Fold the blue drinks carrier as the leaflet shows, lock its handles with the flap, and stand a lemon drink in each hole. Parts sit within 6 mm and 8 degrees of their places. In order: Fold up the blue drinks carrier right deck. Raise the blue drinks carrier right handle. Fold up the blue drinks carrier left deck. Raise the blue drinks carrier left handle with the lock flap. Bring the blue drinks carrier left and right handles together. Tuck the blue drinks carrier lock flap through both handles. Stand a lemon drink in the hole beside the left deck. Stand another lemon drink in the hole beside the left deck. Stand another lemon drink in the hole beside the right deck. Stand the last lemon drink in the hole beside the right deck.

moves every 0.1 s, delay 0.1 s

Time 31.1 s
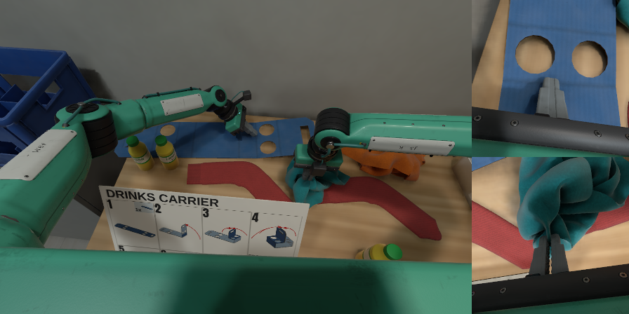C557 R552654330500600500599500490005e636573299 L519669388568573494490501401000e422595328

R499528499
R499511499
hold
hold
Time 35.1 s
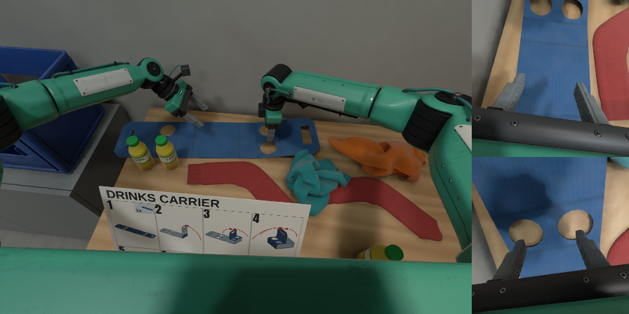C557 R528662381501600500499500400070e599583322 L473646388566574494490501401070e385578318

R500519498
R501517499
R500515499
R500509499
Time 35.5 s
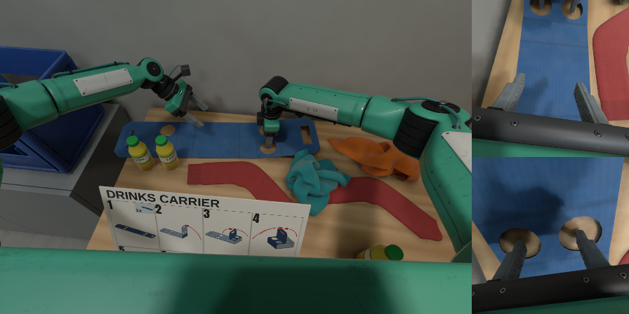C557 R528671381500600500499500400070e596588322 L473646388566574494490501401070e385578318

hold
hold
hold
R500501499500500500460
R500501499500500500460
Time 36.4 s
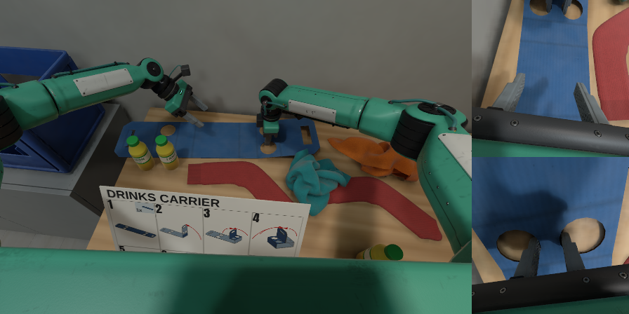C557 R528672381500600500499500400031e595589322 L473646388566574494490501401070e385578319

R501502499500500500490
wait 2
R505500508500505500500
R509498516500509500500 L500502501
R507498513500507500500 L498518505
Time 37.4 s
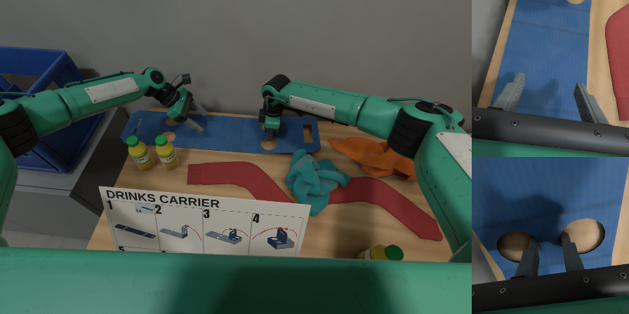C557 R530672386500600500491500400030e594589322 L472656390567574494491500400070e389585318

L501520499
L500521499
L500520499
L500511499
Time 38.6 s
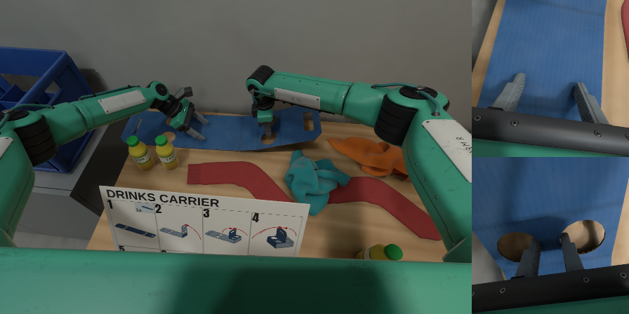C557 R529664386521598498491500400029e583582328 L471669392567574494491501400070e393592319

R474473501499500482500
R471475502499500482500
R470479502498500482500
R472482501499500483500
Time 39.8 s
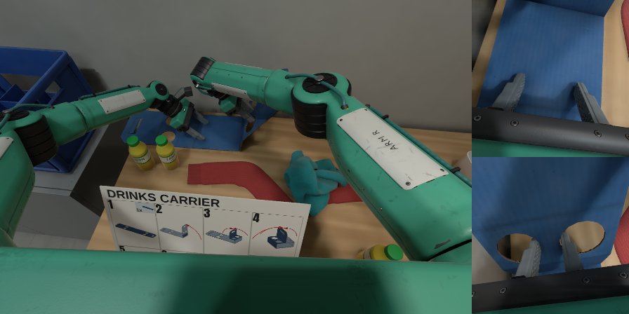C557 R514648388567574494490500400029e541578328 L471669392567574494491500400070e394592319

R498499499501500502540
R498499499501499502538
hold
hold
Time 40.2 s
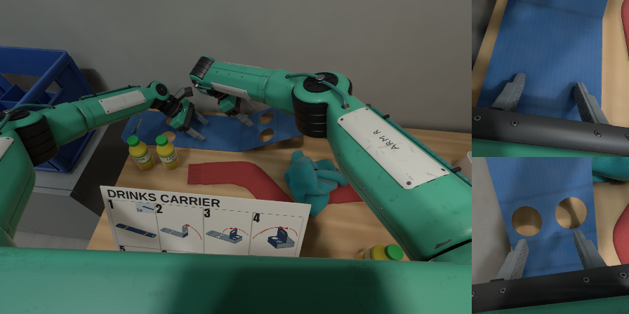C557 R514648388566575494490501400065e541577328 L472669392567574494491500400070e394592319

hold
R502493500500497502500
R504482500500491505500
R513476500500484509500
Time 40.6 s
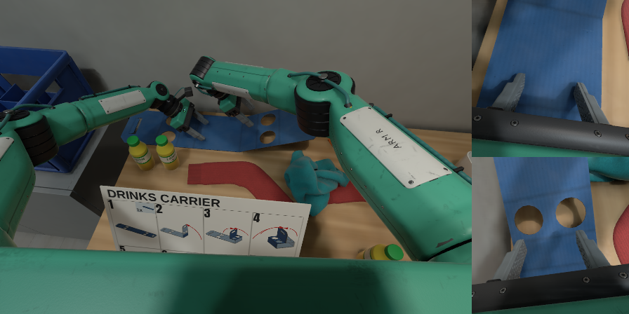C557 R514647388565576496493501400071e544576329 L472669392567574494491500400070e394592319

R525479499500478513500
R534482498500473516500
R538483497500470517500
R539482496500469518500
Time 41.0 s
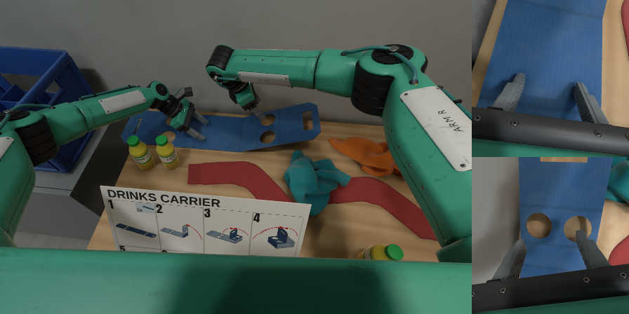C557 R520639388553584511517502402071e572566332 L472669392567574494491500400070e394592319

R539482496500469518500
R540484495500468518500
R541489494500468518500
R543497494500468518500
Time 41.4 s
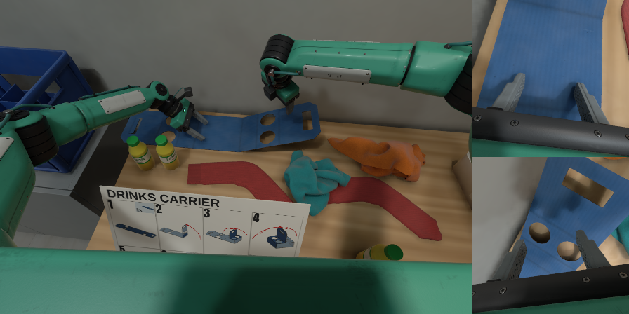C557 R538631386516594530562514422071e608559323 L471669392567574494491500400070e394592319

R545507494500468518500
R547514493500468518500
R547519493500470518500
R544523493501471517500
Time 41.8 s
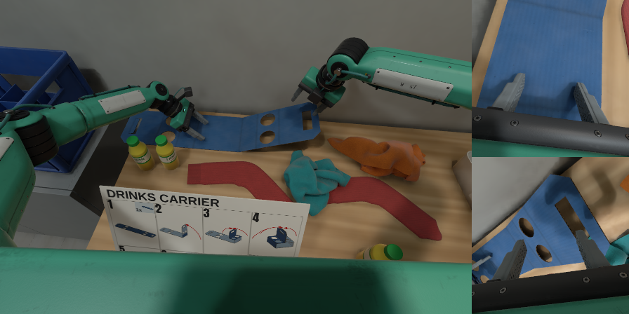C557 R556632383477593528584533457071e634564303 L471669392567574494491500400070e393592319

R532533494501475514500
R517543497501480511500
R497545501500488506500
R482538504500495502500
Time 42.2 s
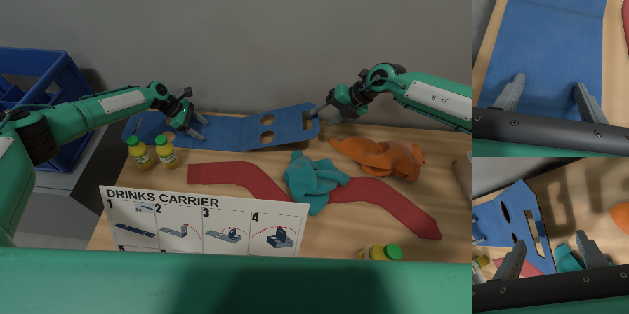C557 R569646382450585516585552488071e641576293 L471669392567574494491500400070e393592320

R473517504
R471495504e487497516
R471471503
R472457503
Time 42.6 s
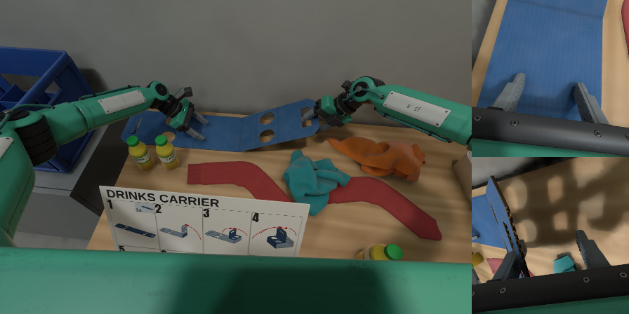C557 R562655383448584514584554492071e635580298 L471669392567574494491500400070e393592319

R472451502
R471449503
R469451503
R468455503
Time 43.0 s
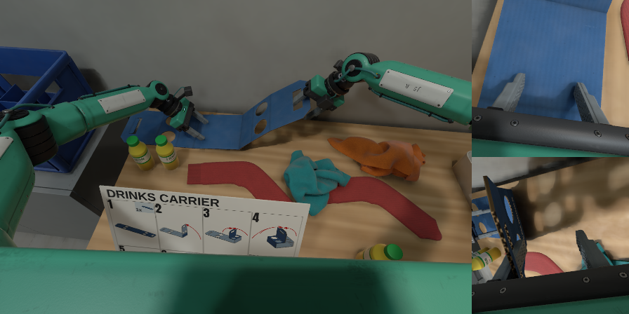C557 R549636385449585514585552492070e633572304 L471668392567574494491500400070e393591320

R478471502
R492488501
hold
hold
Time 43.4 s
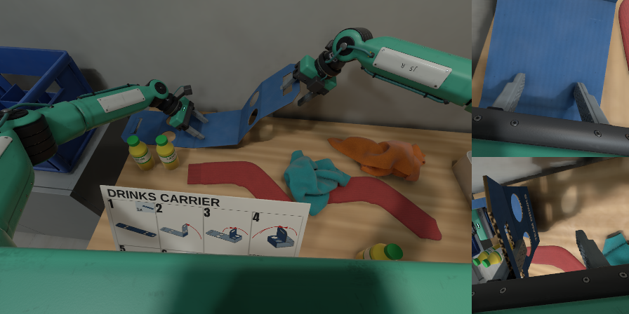C557 R540624386450586513586551492070e629567308 L471667392567574494490500400070e394591320

hold
R509511499500500493500e497496503
R519525499499500484500e493492507
R524528498498500480500e490490510
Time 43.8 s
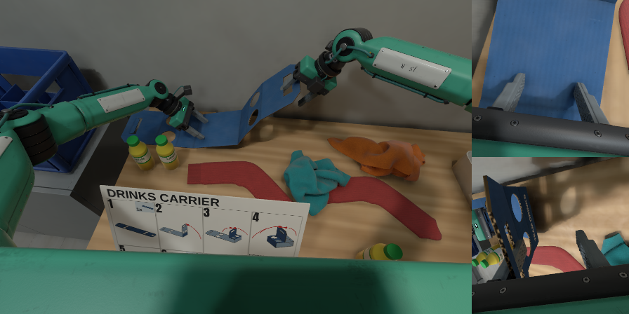C557 R542626385454588513588547492070e629567309 L471668392567574494490500400070e393592320

R526525497498500479500
R527516496498500479500
R526508496498500481500
R516494496498501488500
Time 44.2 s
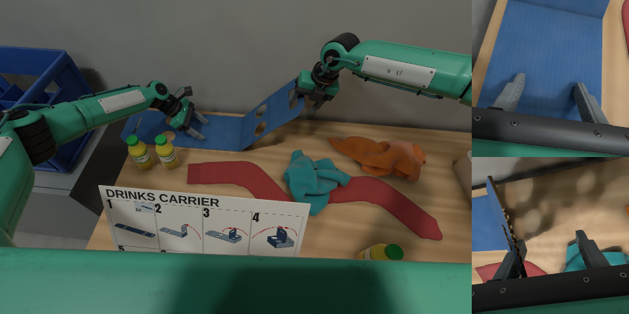C557 R551635384480597511597522491071e625561312 L471668392567574494491500400070e393591319

R507480496
R502472496
R502473497
R500483498
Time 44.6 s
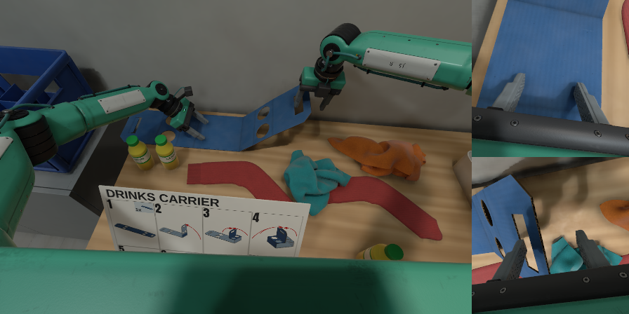C557 R557630383494599510599507490071e625557312 L471668392567574494491500400070e393591319

hold
hold
R500500499
R501500499500499502500
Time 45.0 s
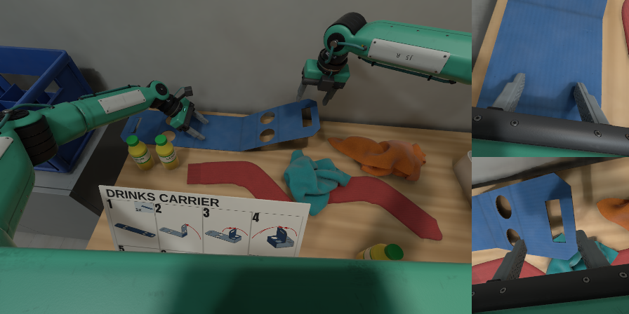C557 R557625383494599510599507490071e626555312 L471668392567574494491500400070e393592319

R507505498501499510500
R514511497502500519500
R520513496503501524500
R519513496503500525500
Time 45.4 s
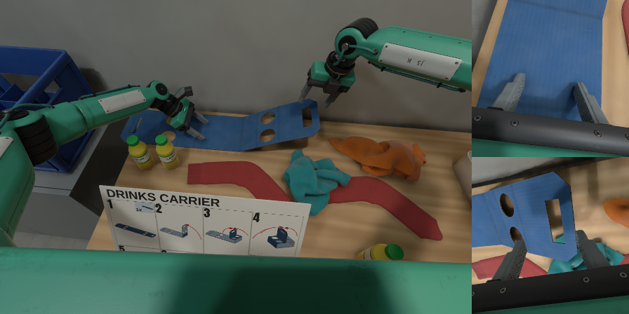C557 R560628382480597510597521491071e632559306 L472668392567574494491500400070e394592319

R511516498502500522500
R500521500502500517500
R488524502501500510500e495518502
R480523504e488511511
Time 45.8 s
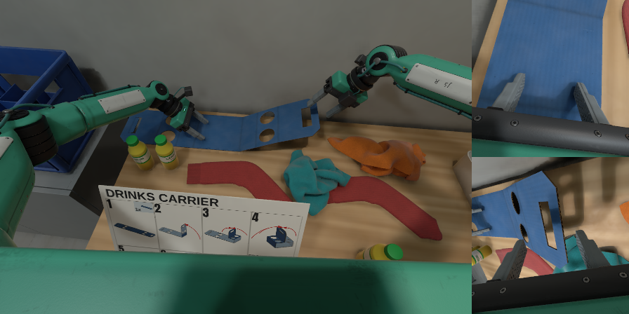C557 R564635382451586513586550492071e640570296 L471668392567574494491500400070e393592319

R472509504
R470492504
R470476503
R472468502
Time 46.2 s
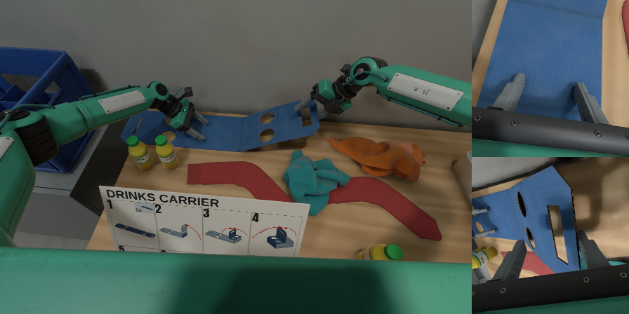C557 R554639383448584514584553492071e635572301 L471669392567574494491500400070e393592319

R471463502
R473465502
R482477501
hold
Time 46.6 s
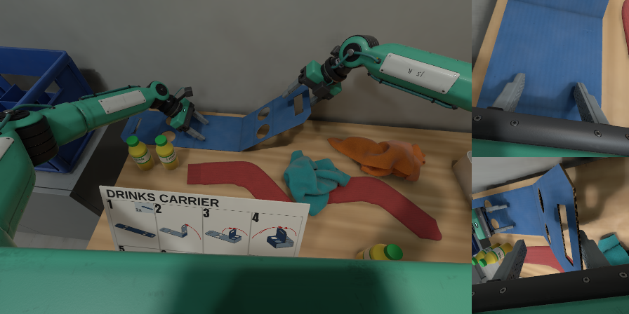C557 R544627384448585514584553492071e631567306 L471669392567574494491500400070e393592319

hold
hold
hold
R500499500500500500460
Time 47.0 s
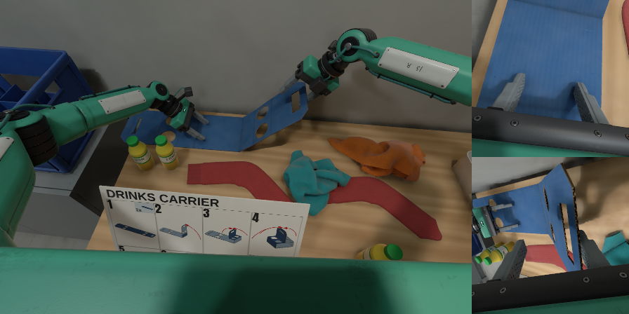C557 R541623384448585514584553492071e631566306 L471669392567574494491500400070e393592319

R500499500500500500460
R499500499500500500460
R499500499500500500460
hold
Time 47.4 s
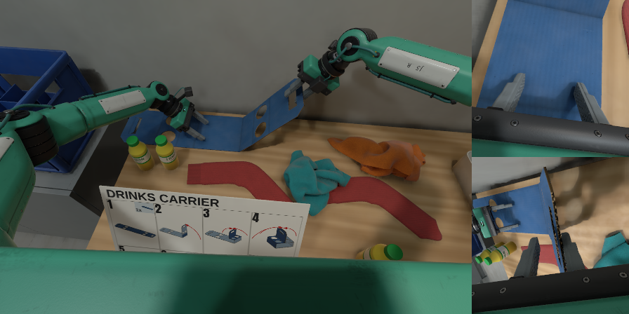C557 R541623384448584514584553492031e631566306 L471669392567574494491500400070e393592319

hold
hold
hold
R488494501499500491500
R475489502498500481500e465472531
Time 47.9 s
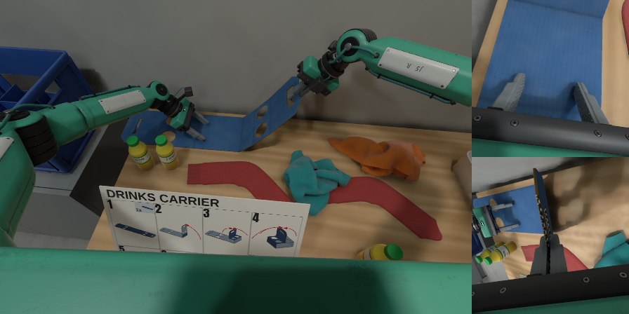C557 R541623384448584514584553492003e631566306 L471669392567574494491500400070e394592319

R466487503498500476500
R465489503498500475500
R463491503498501476500
R460493504498501477500
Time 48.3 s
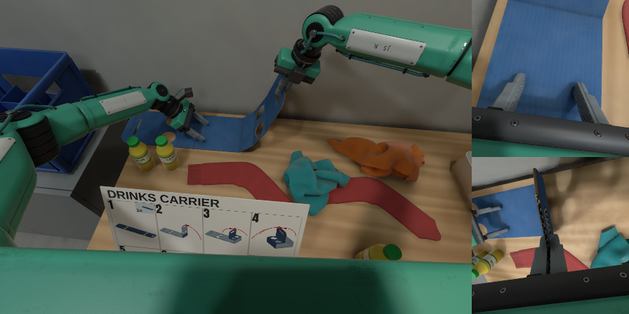C557 R530619386476596511596525491003e615555319 L471670392567574494491501400070e394592320

R457495504498500479500
R455497504498500481500
R454499504499500487500
R453501505500500494500
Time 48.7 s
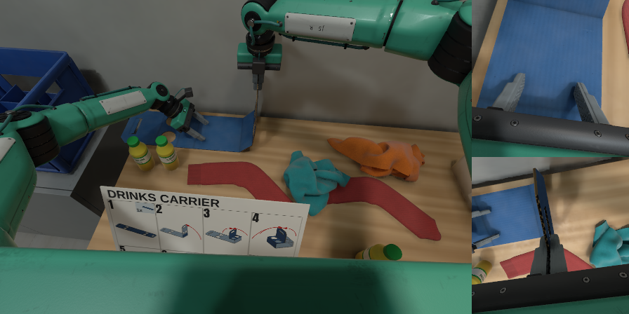C557 R516616387504600508600497491003e586546330 L472670392567574494491501400070e394592320

R454507505501500502500
R454513505501500508500
R461522504502500510500
R469528503502501510500
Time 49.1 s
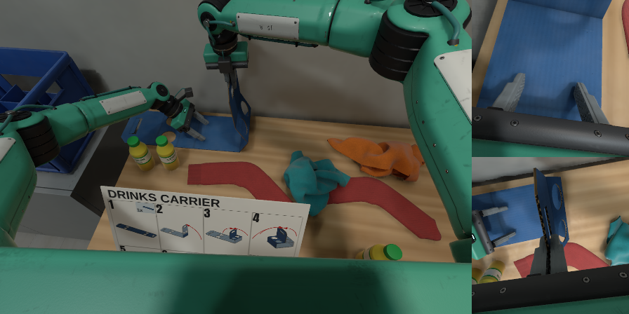C557 R497616389512599508599488491003e566549333 L472670392567574494491501400070e394592320

R479532503501501508500
R487531502501500505500
R494521501
hold
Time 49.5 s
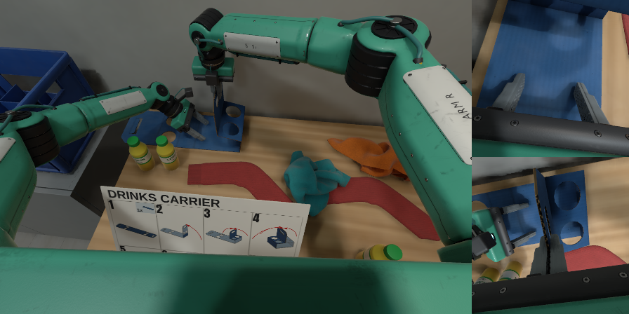C557 R485627390502600509600499491003e560557333 L472670392567574494491501400070e394592320

hold
hold
R498519501
R495534501
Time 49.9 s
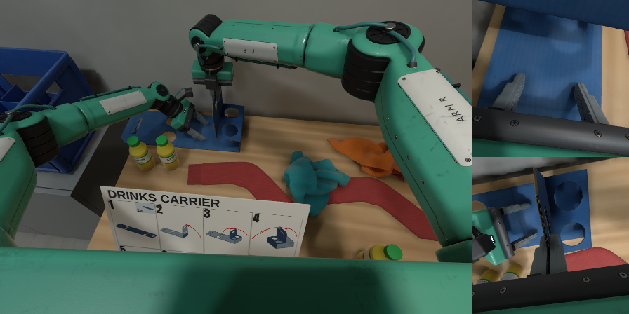C557 R484630390501600509600499491003e559558333 L472670392567574494491501400070e394592319

R497532501
R500517500
R502508500
R500504501
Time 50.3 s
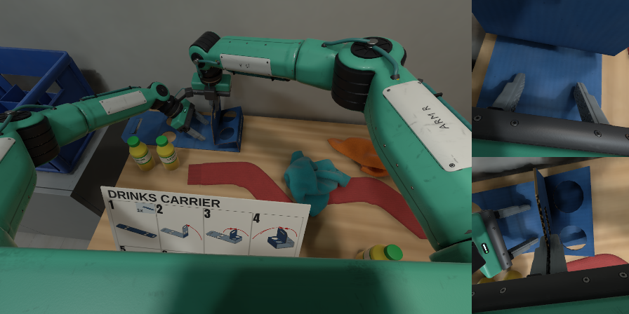C557 R482641390501600509600500491003e557564333 L472670392567574494491501400070e395592319

R494500501
R488497502
R485496502
R487496501
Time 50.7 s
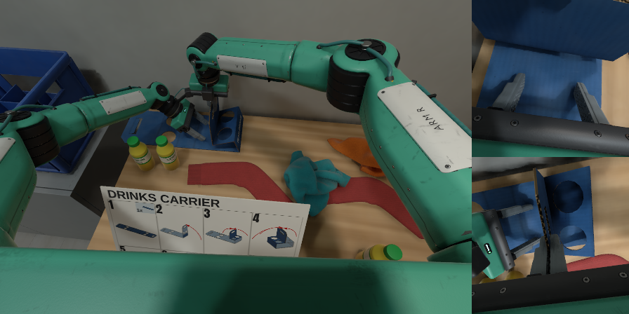C557 R480641390501600509600500491003e553565332 L472670392567574494491501400070e394592319

R492497501
hold
hold
hold
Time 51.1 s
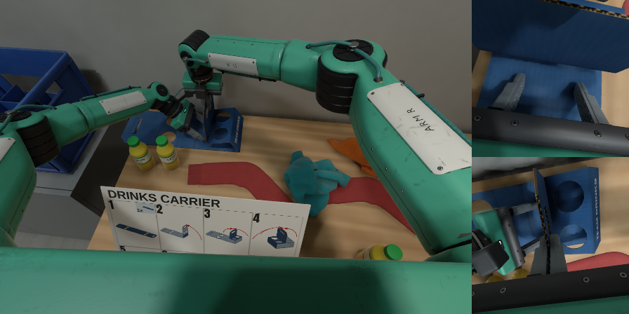C557 R476640390501600509600500491003e549564332 L472670392567574494491501400070e394592319

R516483499500500503500
R531466498501500505500e546476505
R542462496501500507500
R544469496501500508500
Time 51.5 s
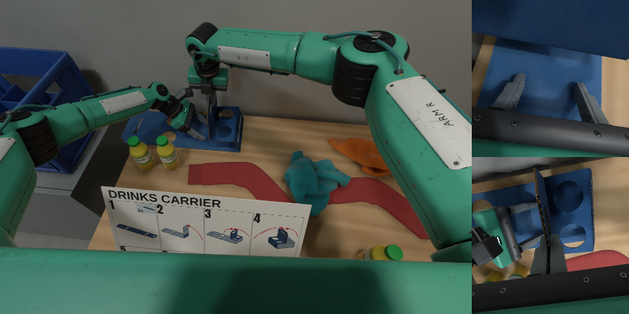C557 R481633390497600509600504491003e560559333 L472669392567574494491500400070e395592319

R544477497501500510500
R544482496501501511500
R545486496501501513500
R542488497501500512500 L500502497
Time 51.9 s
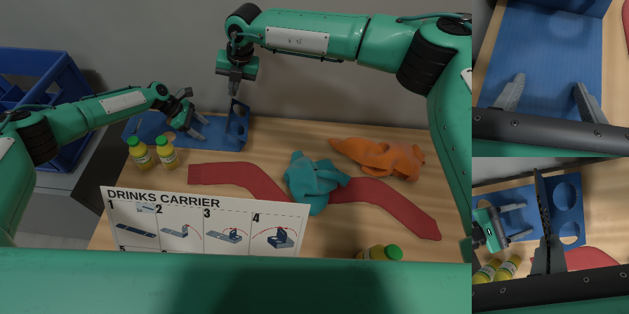C557 R499622388483598510598518491003e585554331 L472669392567574494491500400070e394592319

R527493498501500508500 L498484496
R513497498 L495465495500500503500e485476502
R516499494 L494461496501500511500
R531499491500501499500 L496473494502501519500
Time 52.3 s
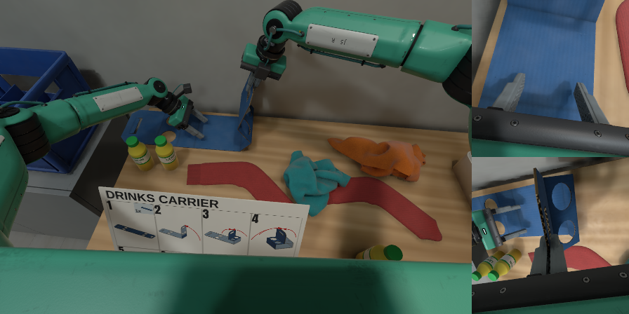C557 R510618387471595511595530492003e601556325 L471663391566575494491500400070e389587318

R542500489 L500485494503501524500
R544500489 L501491495503501525500e519464518
R542500490e530499484 L499494495502500525500e524467518
R540500490e527497481 L497493496502500525500e530470518
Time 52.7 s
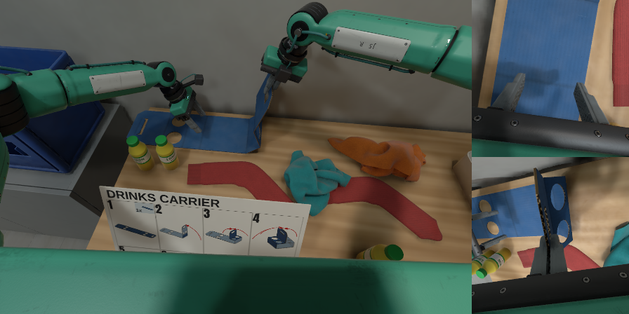C557 R523618384471595512595530491003e614556319 L470655389544590496490501400070e392570324

R539500490 L496493495502501525500e533474517
R537500490500501500500 L497492495503501524500e533478515
R524500493 L498495497502500516500e523488509
Le513496505
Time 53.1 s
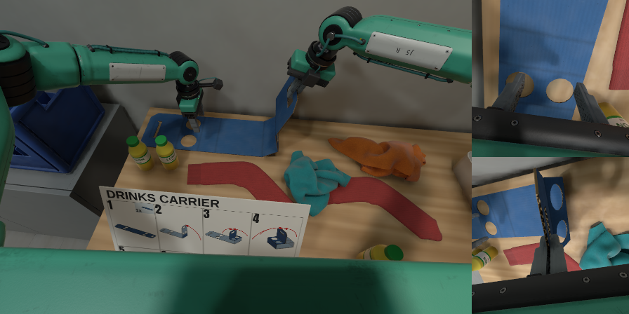C557 R541618380471595512595530490003e627555310 L468652387505600500490500401070e403558330

L498500499
hold
hold
hold
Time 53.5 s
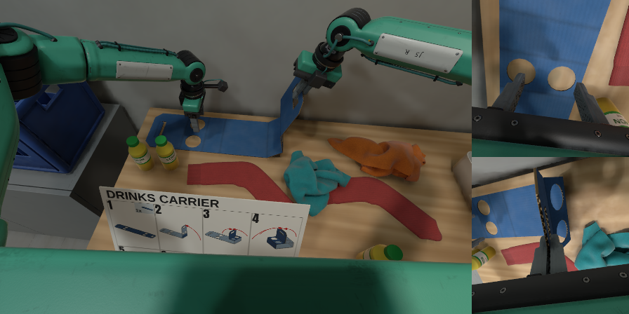C557 R544618379471595512595530490003e628555309 L468652387500600500490500401070e405557331

hold
L501499498
R500499499500500499500
L500499499
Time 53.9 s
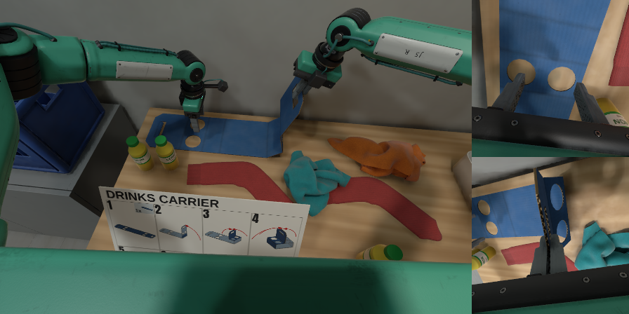C557 R543618379471595512595530490003e628555309 L468652387500600500490500401070e405557331

hold
hold
R500500499500500500540
R500500499500500500540
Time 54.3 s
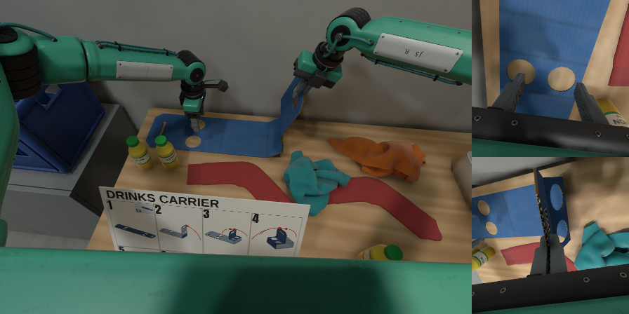C557 R543618379471595512595530490003e628555309 L469652387500600500490500401070e405557331

R499499499500500499540
R499499499500500499536
hold
R500499499
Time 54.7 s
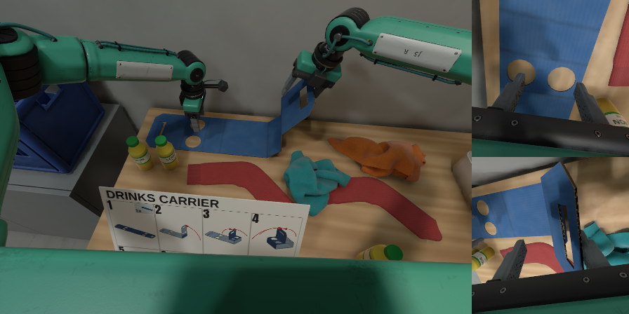C557 R543619379472595512595529490071e627555309 L469652387500600500490500401070e405557331

R502491491501500500500
R506476477503500499500
R506469463506501497500
R504474453509502495500
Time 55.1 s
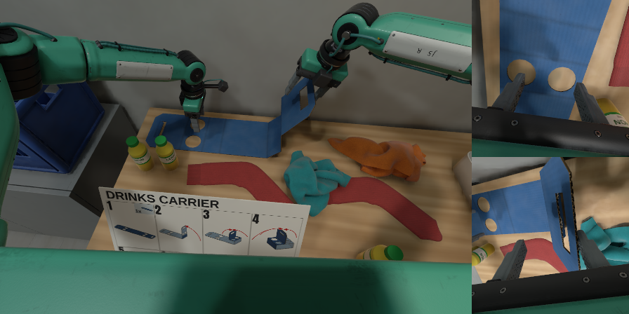C557 R545613373473595515595529491071e631553306 L469652387500600500490500401070e405557331

R497487448511502493500
R489502447514502492500e508491490
R478517456515502491500e492497508
R467529474515502491500e472509529
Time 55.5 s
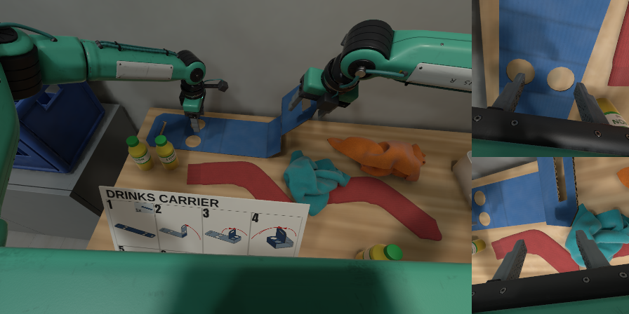C557 R543609353483593533598520492071e638548299 L468652387500600500490500401070e405557331

R458536490514502491500
R455540499514502492500
R456541505513502493500
R459543508513502493500
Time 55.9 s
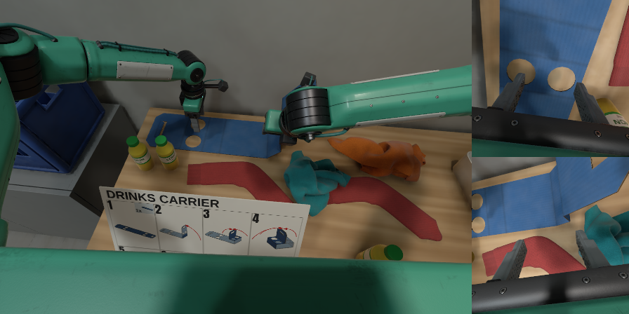C557 R529623349494587549599511492071e622554313 L469652387500600500490500401070e405557331

R469546515512502494500
R482550524510502495500
R493552531507501496500
R498552534506501496500
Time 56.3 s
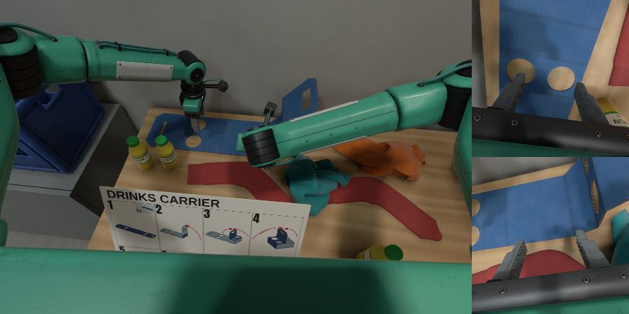C557 R515645357504577564599503490071e602568325 L469652387500600500490500401070e405557331

R501540528505500497500
R502520514
hold
hold
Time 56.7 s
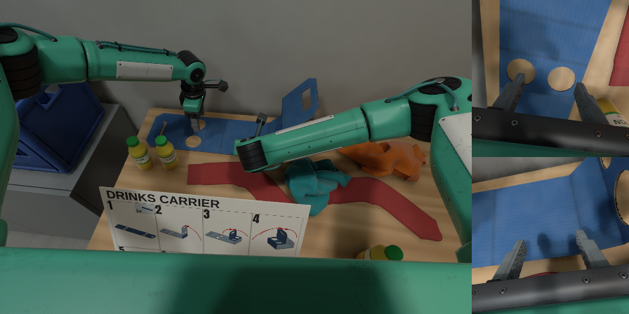C557 R514659366506573568600501490071e595578325 L469652387500600500490500401070e405557331

hold
hold
hold
R501499500
